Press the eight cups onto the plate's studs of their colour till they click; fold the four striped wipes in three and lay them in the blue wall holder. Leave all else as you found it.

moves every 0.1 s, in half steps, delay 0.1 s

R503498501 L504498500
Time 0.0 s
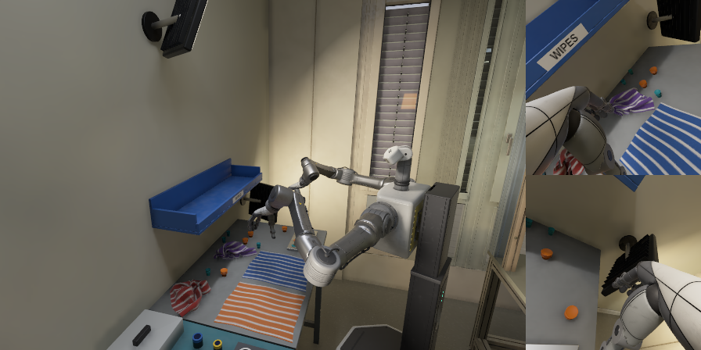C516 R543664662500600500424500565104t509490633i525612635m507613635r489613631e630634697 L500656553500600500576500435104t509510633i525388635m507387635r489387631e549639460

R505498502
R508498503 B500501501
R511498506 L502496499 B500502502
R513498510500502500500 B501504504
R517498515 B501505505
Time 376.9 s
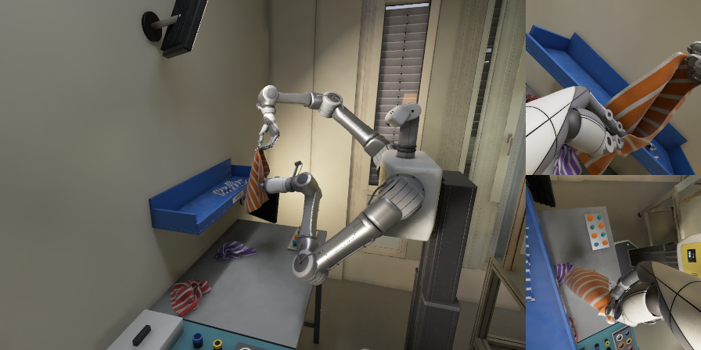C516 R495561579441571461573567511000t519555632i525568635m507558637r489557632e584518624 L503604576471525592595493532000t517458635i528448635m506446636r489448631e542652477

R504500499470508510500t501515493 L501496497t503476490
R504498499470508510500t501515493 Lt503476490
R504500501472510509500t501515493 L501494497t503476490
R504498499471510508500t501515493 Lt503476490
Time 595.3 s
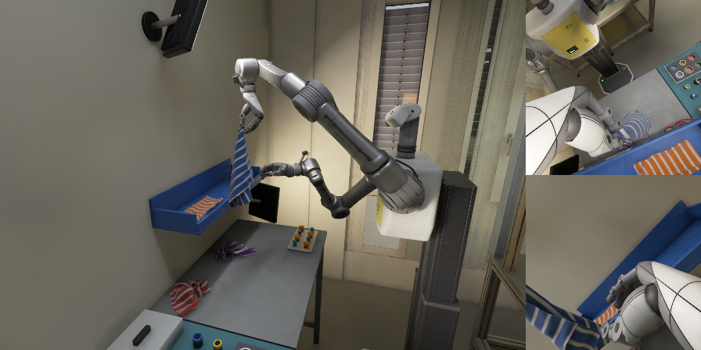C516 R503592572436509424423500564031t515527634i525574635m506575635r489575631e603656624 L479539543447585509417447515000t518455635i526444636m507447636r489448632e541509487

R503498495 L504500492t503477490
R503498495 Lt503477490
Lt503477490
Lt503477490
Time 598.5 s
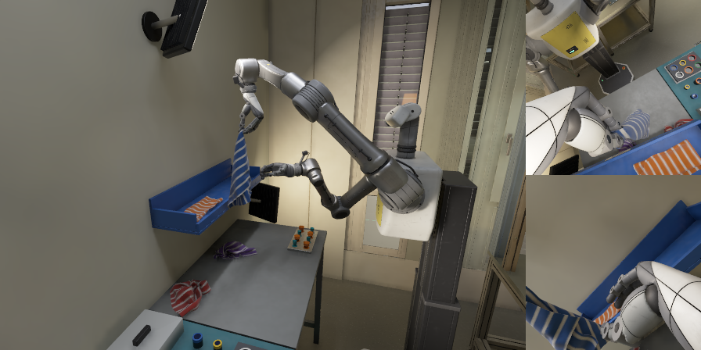C516 R503592572436509424423500564031t515527634i525574635m506575635r489575631e603656624 L479539542447585509417447515000t518455635i526444636m507447636r489448632e541509486

Lt503477490
Lt503477490
Lt503477490
Lt503477490
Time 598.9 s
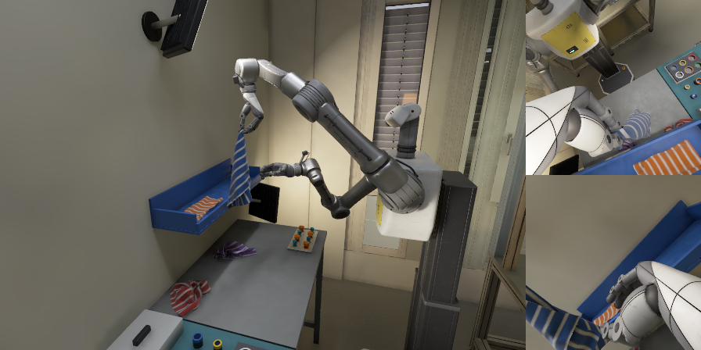C516 R503592572436509424423500564031t515527634i525574635m506575635r489575631e603656624 L479539542447585509417447515000t518455635i526444636m507447636r489448632e541509486

Lt503477490
Lt503477490
Lt503477490
Rt500501500m500499500r500499500 Lt503477490
R496496495500494500500m500499500r500497500 Lt503477490
R489492493502486499500t501508499i500497500m500498500r500498500 Lt503477490
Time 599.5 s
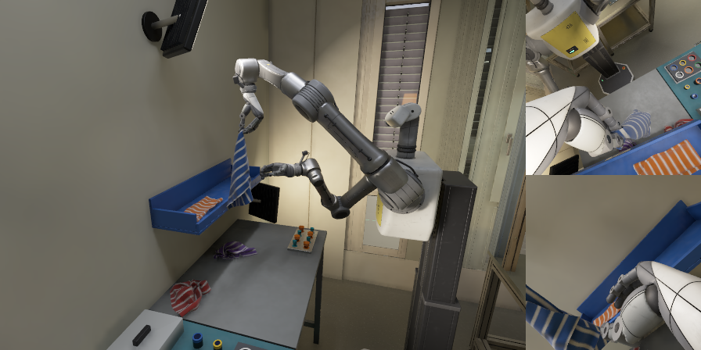C516 R503592572436509424423500564031t515527634i525574635m506574635r489575631e603656624 L479539542447585509417447515000t518455635i526444636m507447636r489448632e541509486

R480488492504478499500t500502500i500498500e489458548 Lt503477490
R474484492504472499500t500504499i500498500e486444559 Lt503477490
R472482490504470499500t500498500e482436561 Lt503477490
R471482489506468500500 Lt503477490
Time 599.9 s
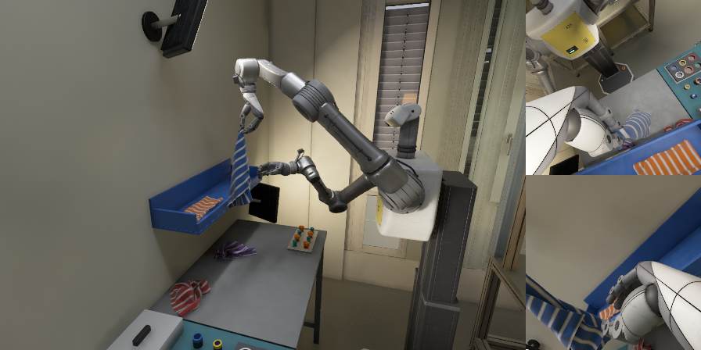C516 R500590570448510415415500553025t515531634i525572635m506573635r489573631e601648632 L479539542447585509417447515000t518455635i526444636m507447636r489448632e541509486

R470482487506468500500 Lt503477490
R470480487506468498500 Lt503477490
R470482487506468498500 Lt503477490
R471482489506470498500 Lt503477490
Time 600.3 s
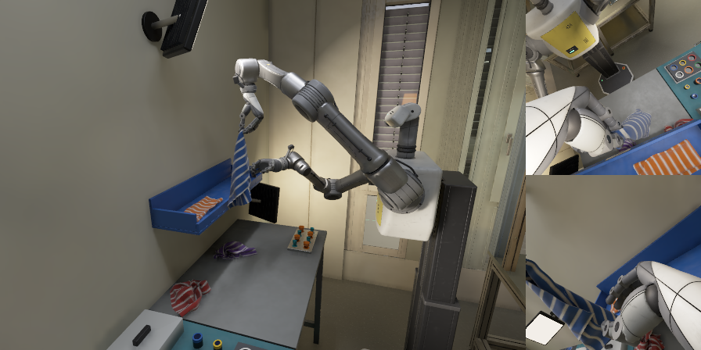C516 R494587567468514406405499532026t515530634i525572635m506572635r489573631e596633643 L479539542447585509417447515000t518455635i526444636m507447636r489448632e541509486

R469482489506470498500 Lt503477490
R468480487506470498500 Lt503477490
R468480487506470498500 Lt503477490
R470482485506470498500 Lt503477490
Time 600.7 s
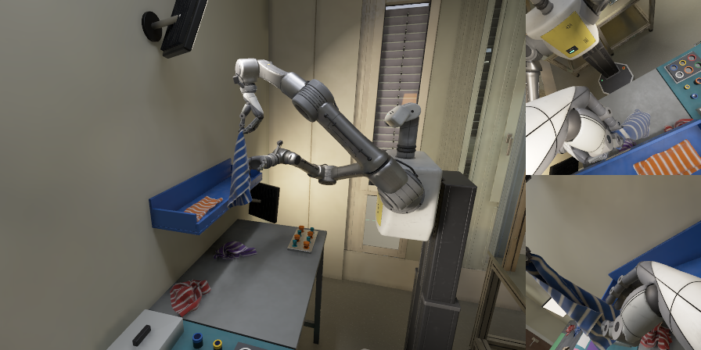C516 R488584565490517402400499510026t515530634i525572635m506572635r489573631e590615649 L479539542447585509417447515000t518455635i526444636m507447636r489448632e541509486

R475484475506470500500 Lt503477490
R480486466504472501500 Lt503477490
R494496458504482499500 Lt503477490
R508504455502494499500 Lt503477490
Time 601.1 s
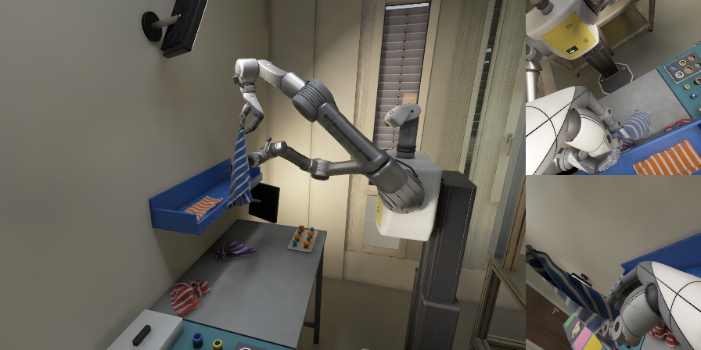C516 R483582561511520403401499488026t515530634i525572635m506572635r489573631e579607644 L479539542447585509417447515000t518455635i526444636m507447636r489448632e541509486

R516508459 Lt503477490
R518508466e499502498 Lt503477490
R516508472 Lt503477490
R513508477 Lt503477490
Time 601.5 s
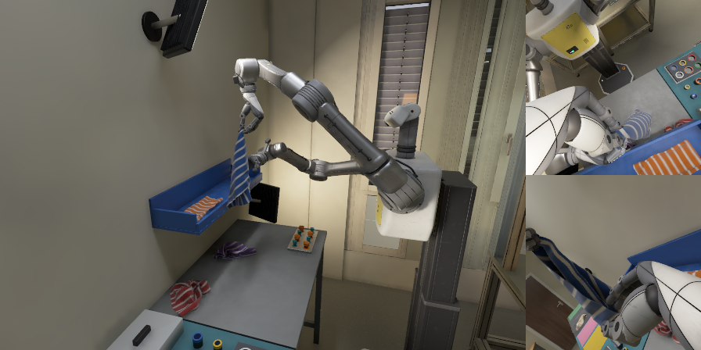C516 R485583553514521403401500486026t515530634i525572635m506572635r489573631e577608642 L480539542447585509417447515000t518455635i526444636m507447636r489448632e541509485

R510506480 Lt503477490
R508504485 Lt503477490
R507502489 Lt503477490
Lt503477490
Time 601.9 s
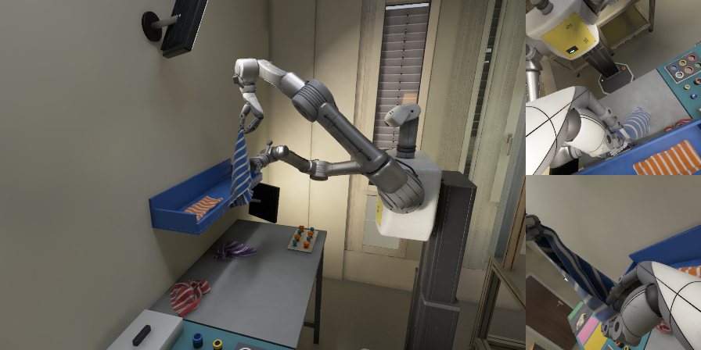C516 R487585549514521403401500486026t515530634i525572635m506572635r489573631e578608642 L479539542448585509417447515000t518455635i526444636m507447636r489448632e541509485

Lt503477490
Lt503477490
Lt503477490
Lt503477490
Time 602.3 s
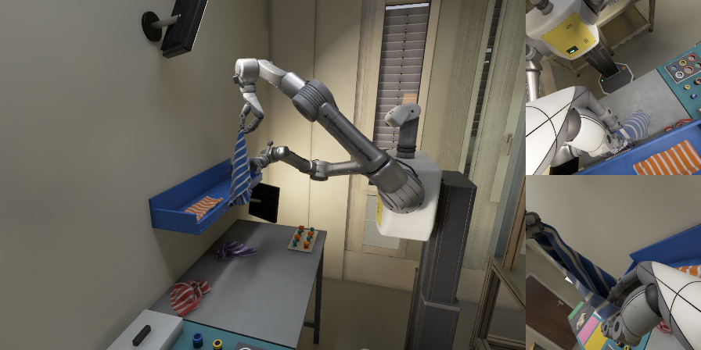C516 R487585549514521403401500486026t515530634i525572635m506572635r489573631e578608642 L479539542447585509417447515000t518455635i526444636m507447636r489448632e541509485

Lt503477490
Lt503477490
Lt503477490
Lt503477490
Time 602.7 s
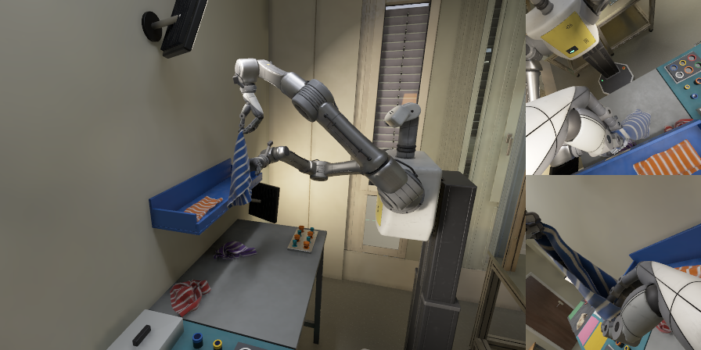C516 R487585549514521403401500486026t515530634i525572635m506572635r489573631e578608642 L479539542447585509417447515000t518455635i526444636m507447636r489448632e541509485

Lt503477490
Lt503477490
Lt503477490
Lt503477490
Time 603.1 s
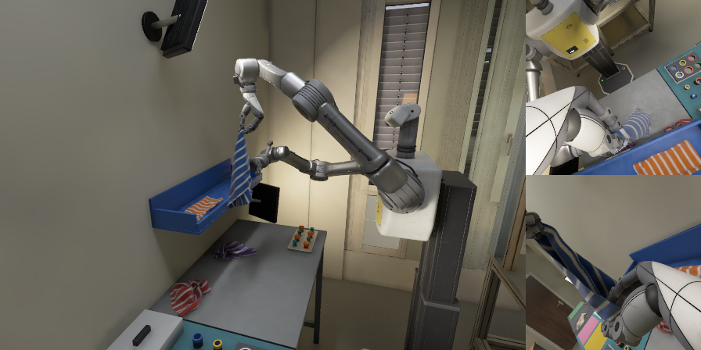C516 R487585549514521403401500486026t515530634i525572635m506572635r489573631e578608642 L479539542447585509417447515000t518455635i526444636m507447636r489448632e541509485

Lt503477490
Lt503477490
Lt503477490
Lt503477490
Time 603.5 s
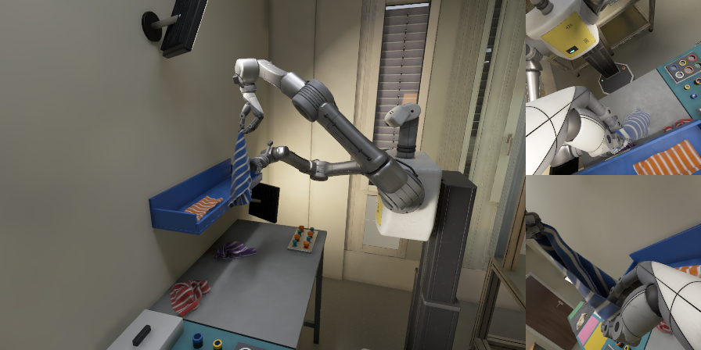C516 R487585549514521403401500486026t515530634i525572635m506572635r489573631e578608642 L479539542447585509417447515000t518455635i526444636m507447636r489448632e541509485

Lt503477490
Lt503477490
Lt503477490
Lt503477490
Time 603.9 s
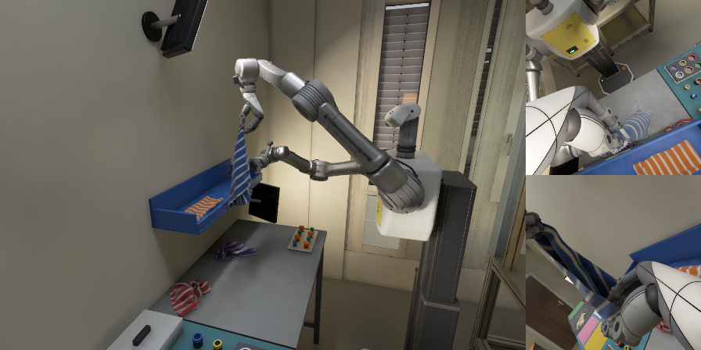C516 R487585549514521403401500486026t515530634i525572635m506572635r489573631e578608642 L479539542447585509417447515000t518455635i526444636m507447636r489448632e541509485

Lt503477490
Lt503477490
Lt503477490
Lt503477490
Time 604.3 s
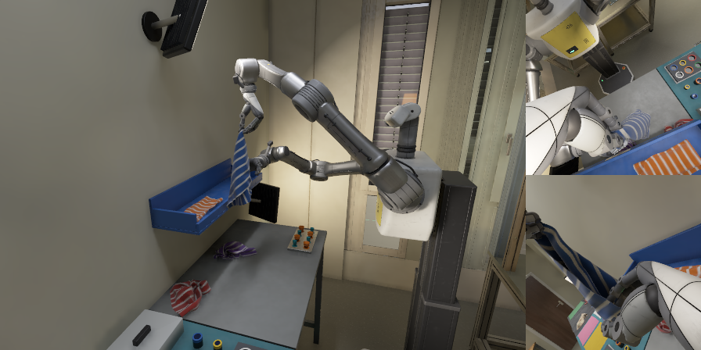C516 R487585549514521403401500486026t515530634i525572635m506572635r489573631e578608642 L479539542447585509417447515000t518455635i526444636m507447636r489448632e541509485

Lt503477490
Lt503477490
Lt503477490
Lt503477490
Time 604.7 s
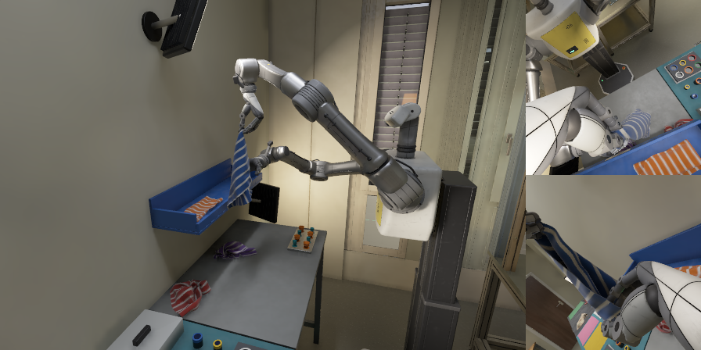C516 R487585549514521403401500486026t515530634i525572635m506572635r489573631e578608642 L479539542447585509417447515000t518455635i526444636m507447636r489448632e541509485

Lt503477490
Ri500499500m500498500r500498500 Lt503477490
Rt500503500i500496500m500495500r500495500 Lt503477490
Rr500495500 Lt503477490
Ri500496500m500495500r500495500 Lt503477490
Rt500503500i500496500m500495500r500495500 Lt503477490
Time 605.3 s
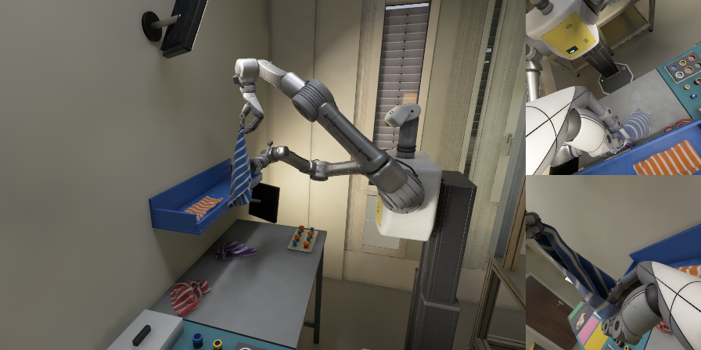C516 R487585549514521403401500486019t516532634i525568635m506568635r489568631e578608642 L479539542447585509417447515000t518455635i526444636m507447636r489448632e541509485

Ri500496500m500495500r500495500 Lt503477490
Rt500503500i500496500m500495500r500494500 Lt503477490
Rt500503501i500495500m500495500r500494500 Lt503477490
Rt500503501i500495500m500495500r500494500 Lt503477490
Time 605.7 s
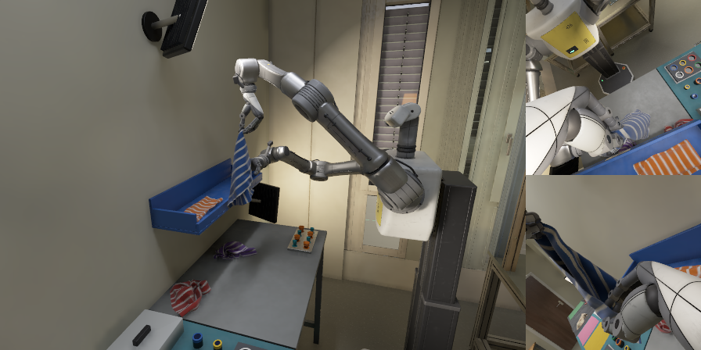C516 R487585549514521403401500486011t516535634i525563635m506562635r489561632e578608642 L479539542447585509417447515000t518455635i526444636m507447636r489448632e541509485

Rt501504500i500495500m500495500r500494500 Lt503477490
Rt501506500i500495500m500495500r500494500 Lt503477490
Rt501506500i500495500m500495500r500495500 Lt503477490
Rt501505500i500495500m500495500 Lt503477490
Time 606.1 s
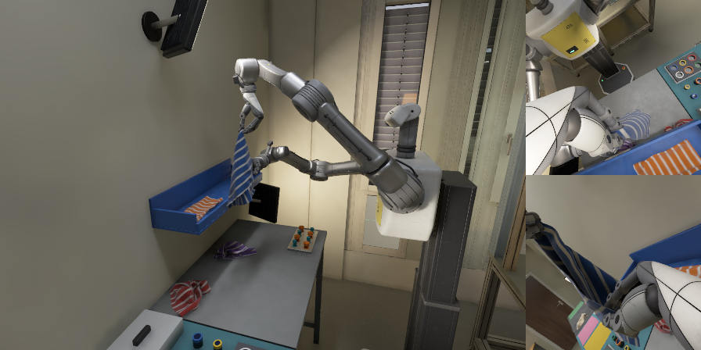C516 R487585549514521403401500486000t517540635i525557636m506555636r489554632e578608642 L479539542447585509417447515000t518455635i526444636m507447636r489448632e541509485

Rt501506500i500494499 Lt503477490
Rt501508499 Lt503477490
Rt501506498i499497499 Lt503477490
Rt502515495i498492497m499494497 Lt503477490
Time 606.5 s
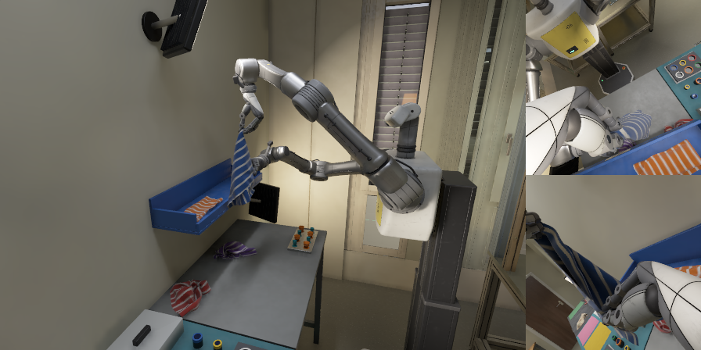C516 R487585549514521403401500486000t517541636i526554636m507554637r489552632e578608642 L479539542447585509417447515000t518455635i526444636m507447636r489448632e541509485

Rt503523492i497488495m499492496 Lt503477490
Rt503527489i496486494m499491495 Lt503477490
Rt503527490i496488495 Lt503477490
Rt503526489 Lt503477490
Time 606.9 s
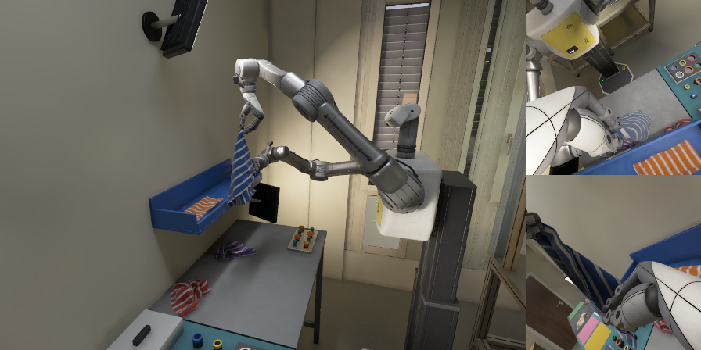C516 R487585549514521403401500486000t517542635i525552635m506553636r489552632e578608642 L479539542447585509417447515000t518455635i526444636m507447636r489448632e541509485

Rt503526490 Lt503477490
Rt503526490 Lt503477490
Rt503526490 Lt503477490
Rt503526490 Lt503477490
